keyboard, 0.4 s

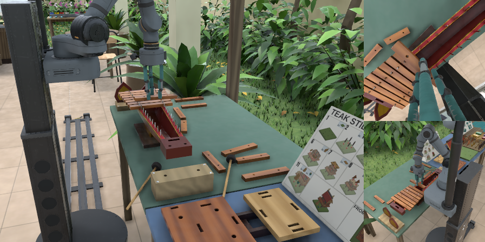R -122 428 1348, 1 100 0, 30 -1 -95, 41. Base. Camera 614, 0 38 93, 100 0 0

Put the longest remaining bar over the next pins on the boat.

> a8 f11 s2 x11
